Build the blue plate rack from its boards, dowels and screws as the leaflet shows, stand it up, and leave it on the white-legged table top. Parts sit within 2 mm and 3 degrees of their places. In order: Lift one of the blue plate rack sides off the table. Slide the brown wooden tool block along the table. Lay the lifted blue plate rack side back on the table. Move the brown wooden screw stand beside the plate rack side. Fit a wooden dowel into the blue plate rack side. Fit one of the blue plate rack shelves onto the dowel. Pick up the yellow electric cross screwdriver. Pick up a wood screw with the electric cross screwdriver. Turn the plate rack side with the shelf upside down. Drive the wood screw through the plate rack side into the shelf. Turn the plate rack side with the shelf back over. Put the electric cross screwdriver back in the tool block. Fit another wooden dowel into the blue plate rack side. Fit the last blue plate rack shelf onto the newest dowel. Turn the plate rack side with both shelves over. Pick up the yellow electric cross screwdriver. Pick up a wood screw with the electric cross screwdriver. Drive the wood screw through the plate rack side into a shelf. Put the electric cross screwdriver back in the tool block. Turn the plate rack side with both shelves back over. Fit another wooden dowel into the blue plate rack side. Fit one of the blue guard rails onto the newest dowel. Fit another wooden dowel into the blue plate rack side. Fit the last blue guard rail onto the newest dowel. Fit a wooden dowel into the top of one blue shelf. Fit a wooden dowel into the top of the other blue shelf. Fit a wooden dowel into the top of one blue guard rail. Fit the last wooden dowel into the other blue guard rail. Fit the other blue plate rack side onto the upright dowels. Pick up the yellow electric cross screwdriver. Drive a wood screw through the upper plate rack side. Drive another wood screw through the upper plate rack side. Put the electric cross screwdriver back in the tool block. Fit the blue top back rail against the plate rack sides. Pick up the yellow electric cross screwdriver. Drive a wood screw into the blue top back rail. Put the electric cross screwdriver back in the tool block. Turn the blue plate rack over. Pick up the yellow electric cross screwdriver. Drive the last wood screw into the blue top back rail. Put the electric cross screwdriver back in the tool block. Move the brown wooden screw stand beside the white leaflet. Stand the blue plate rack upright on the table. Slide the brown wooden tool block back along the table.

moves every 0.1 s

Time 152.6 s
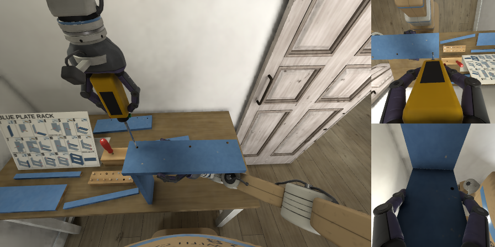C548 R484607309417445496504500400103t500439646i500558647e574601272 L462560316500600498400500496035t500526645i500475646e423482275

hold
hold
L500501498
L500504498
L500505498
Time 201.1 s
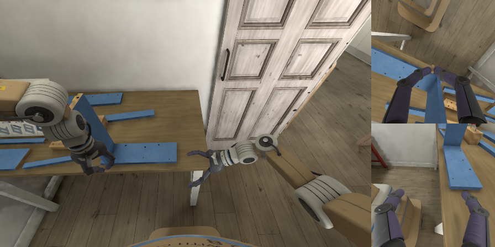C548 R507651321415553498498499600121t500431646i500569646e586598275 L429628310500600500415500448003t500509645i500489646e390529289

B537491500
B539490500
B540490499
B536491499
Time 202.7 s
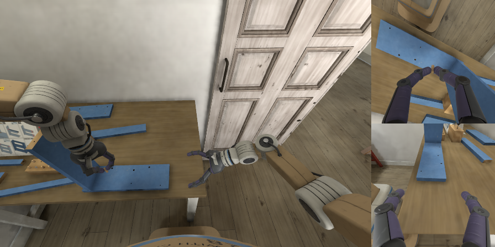C548 R507651320415553498497499600121t500431646i500569646e585598274 L429628309500600500415500448003t500509645i500489646e389529288

L512519511
L517527516
L519531518t500493497i500510496
L520533519t500492496i500512495
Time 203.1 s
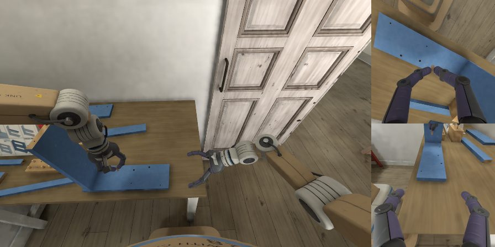C548 R507651320415553498498499600121t500431646i500569646e585598274 L435639316499600500415499448003t500509645i500489646e398537294

L519532518t500491496i500514494
L517529516t500489495i500516493
L513522513t500488495i500517492
L507512507t500488494i500518491
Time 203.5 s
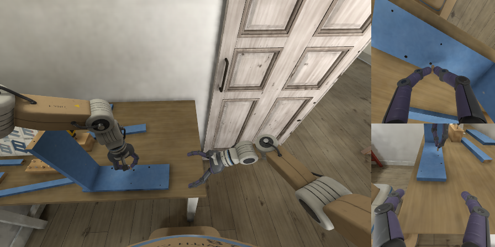C548 R507651320415553498498499600121t500431646i500569646e585598274 L442652324499600500415499448002t500508645i500490646e409547298

R500498499
L501499499501500499500t500490495i500515493
L500498499t500495497i500509496
L500499499t500496498i500507497
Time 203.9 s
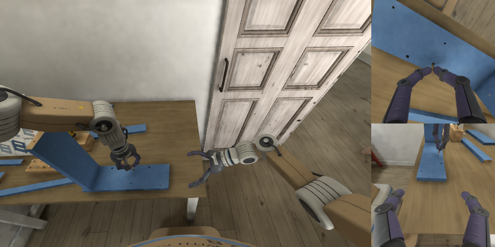C548 R507651320415553498498499600121t500431646i500569646e585598274 L443653324500600500415500448002t500509645i500490646e409548298

L500503498
L500506498e505502501
L500505498
L500503499
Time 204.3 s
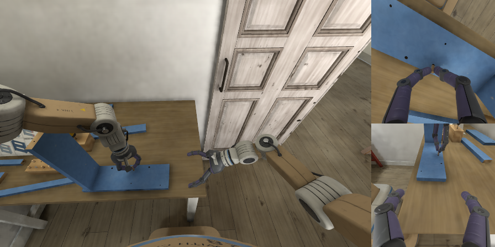C548 R507651320415553498498499600121t500431646i500569646e585598274 L443656324500600500415500448003t500509645i500489646e410549298

L500503499
L500502499e502507500
L500502498e499508498
Le498508498
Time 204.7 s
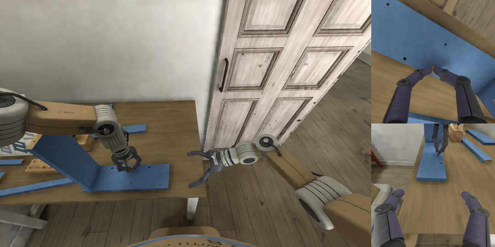C548 R507651320415553498498499600121t500431646i500569646e585598274 L443657324500600500415500448003t500509645i500490645e410551298

L500501499t500493497i500509496
Lt500492497i500511496
Lt500490496i500513495
Lt500489495i500515494
Lt500491496i500512495
L500499499t500497499i500504499
L500497499t500501500i500499500
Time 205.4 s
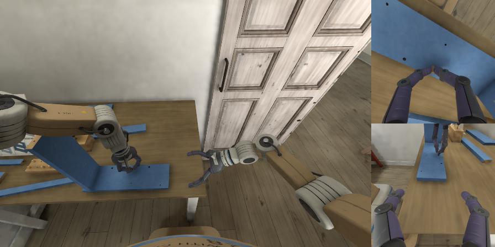C548 R507651320415553498498499600121t500431646i500569646e585598274 L443657324500600500415500448003t500509645i500490646e410552298

L500492499t500504500i500497500
L500487499t500505500i500495500
L500485499t500515500i500486500
L500487499i500488501
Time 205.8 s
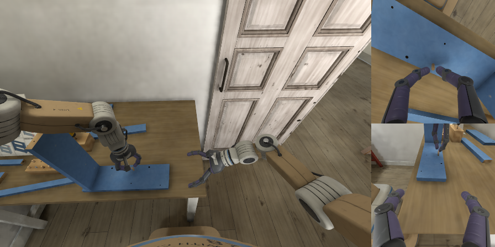C548 R507651320415553498497499600121t500431646i500569646e585598274 L443653324500600501415501448017t500517646i500483646e408549298

L497491497499500502500
L494496496498500504500
L493499495497500504500
L493500496497500504500
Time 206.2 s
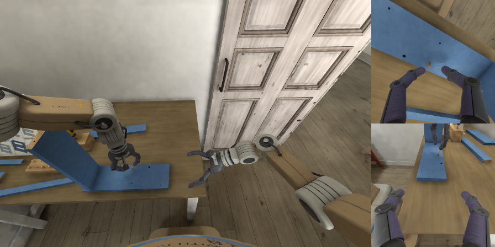C548 R507651320415553498498499600121t500431646i500569646e585598274 L440651323496600498415496448034t500526645i500475647e409548298

L492500495497500504500
L493500495498500504500
L495500497
L498501498
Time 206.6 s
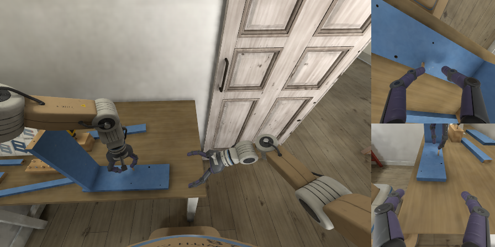C548 R507651320415553498498499600121t500431646i500569646e585598274 L437652322491599495415490448034t500526645i500475647e411548299

L500504498
L500506499
L500506499
L499508498i500498501
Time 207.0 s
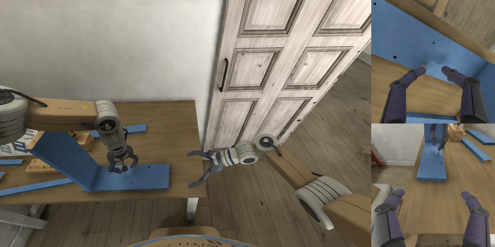C548 R507651320415553498498499600121t500431646i500569646e585598274 L438654322492600495415490448032t500526645i500477645e411550299

L498510498
L498510497i500496503
L497508497499500501500i500494504
hold
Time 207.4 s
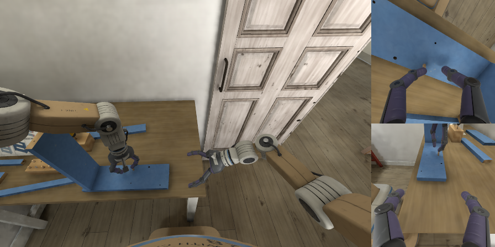C548 R507651320415553498498499600121t500431646i500569646e585598275 L438655323492600496415491448030t500526645i500479644e411551299

Li500492505
Li500491505
Li500490506
L497499496i500489506
L497491497i500488506
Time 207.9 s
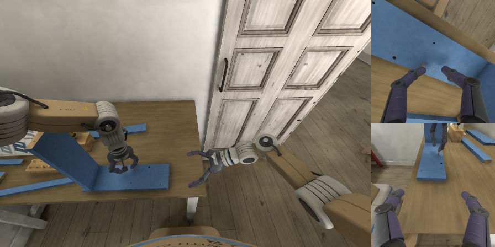C548 R507651320415553498498499600121t500431646i500569646e585598275 L437655322492600495415491448032t500526645i500477646e411551299

L499485498i500489504
L500482498i500495501e501485502
L500487498i500504498e502490502
Li500507497
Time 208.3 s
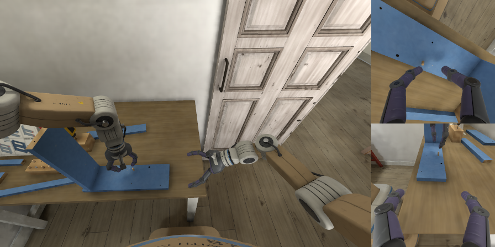C548 R507651320415553498497499600121t500431646i500569646e585598274 L437649322491599495415490448040t500526645i500469649e410546299

Li500506497
hold
hold
B494502502
B484507507
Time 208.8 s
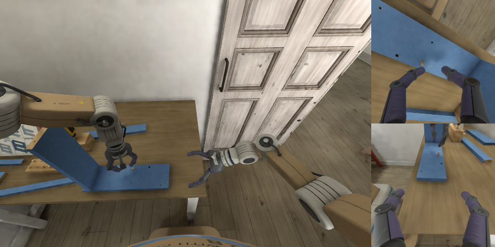C549 R507651320415553498497500600121t500431646i500569646e585598273 L437650321491599494415489448034t500526645i500475647e410546298

B473511512
B463515516
B454519519
B446521522
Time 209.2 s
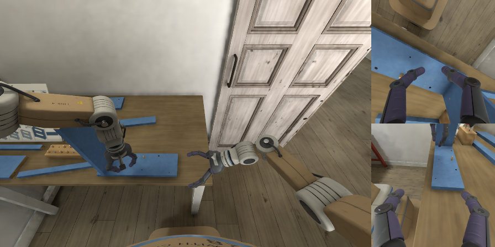C549 R507651319415553498497499600121t500431646i500569646e585599272 L437649321491599495415489448034t500526645i500475647e410546298

B443522524
B441523525
B441524525
B443523524
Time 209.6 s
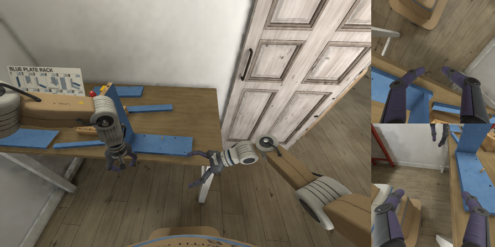C548 R507651320415553498497499600121t500431646i500569646e585598274 L437649322491599495415490448034t500526645i500475647e410546299

B449520521
B457517518
B466514514
B478509509
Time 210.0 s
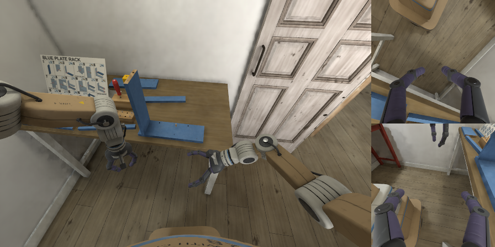C548 R507651321415553498498499600121t500431646i500569646e585598276 L438649323491599495415490448034t500526645i500475647e411546300

B490505505
B500504505
B505509513
B509517523
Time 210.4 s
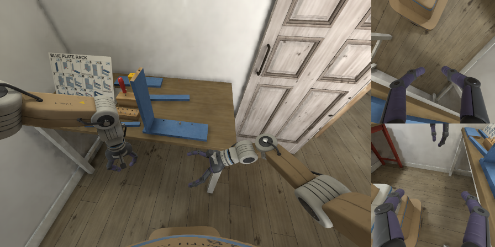C548 R506651321415553498498500600121t500431646i500569646e583598275 L437649322491599495415489448034t500526645i500475647e410546299

B513525534
B517532544
B520538553
B522545562
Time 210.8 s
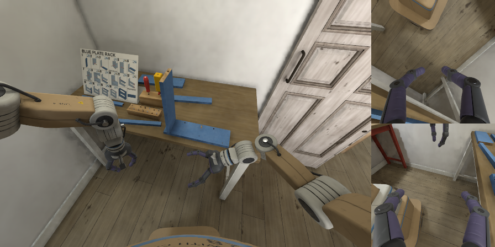C548 R506651320415553498497499600121t500431646i500569646e584598275 L437649322491599495415489448034t500526645i500475647e410546299

B524551568
B526554573
B527557578
B526558578
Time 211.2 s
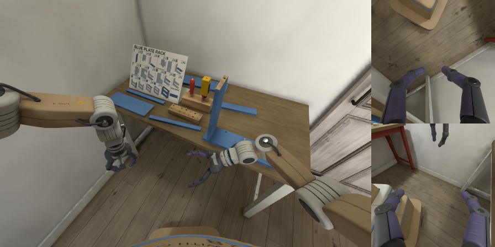C548 R506651320415553498497499600121t500431646i500569646e580598278 L437649322491599495415490448034t500526645i500475647e405546297

B527559578
B527558578
B526557576
B524554572
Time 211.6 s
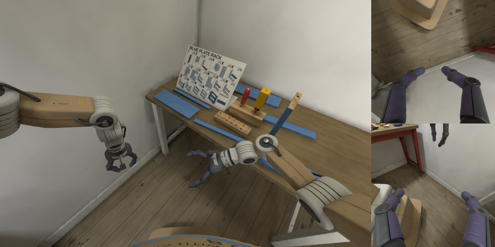C548 R507651320415553498497500600121t500431646i500569646e585598273 L437649321491599495415490448034t500526645i500475647e410546298

B523549567
B521544560
B518537550
B515531541
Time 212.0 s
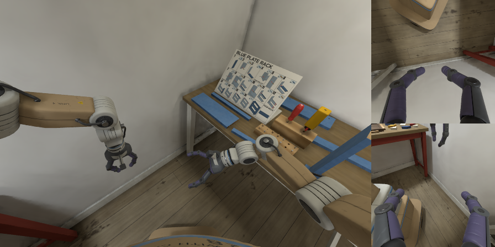C548 R507651320415553498497499600121t500431646i500569646e586598273 L438650321491599495415490448034t500526645i500475647e411546298

B511523531
B507515521
B504506510
B504499504
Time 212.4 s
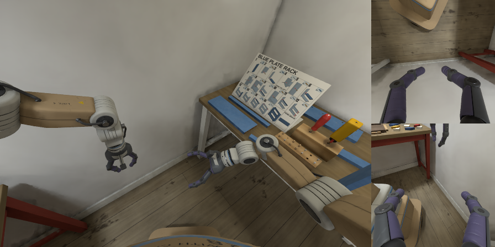C548 R507651320415553498497499600121t500431646i500569646e586598274 L438650321491599495415490448034t500526645i500475647e412546299

B508491504
B515483508
B523476513
B529470516
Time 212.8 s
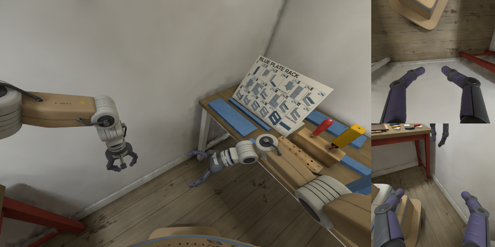C548 R507651321415553498498499600121t500431646i500569646e586598275 L438649323491599495415490448034t500526645i500475647e412546300

B534465519
B538462522
B540460523
B540459523
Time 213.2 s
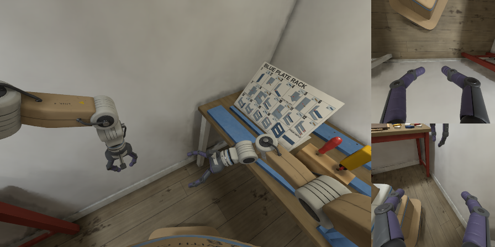C548 R507651320415553498498499600121t500431646i500569646e585598274 L437650322491599495415490448034t500526645i500475647e411546299

B540460523
B537463521
B534467519
B529471516
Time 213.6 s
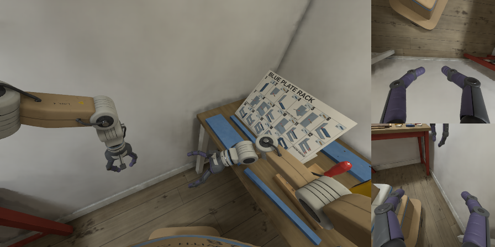C548 R506651320415553498498499600121t500431646i500569646e584598274 L437649321491599495415489448034t500526645i500475647e410546298

B522477513
B514485509
B508492504
hold
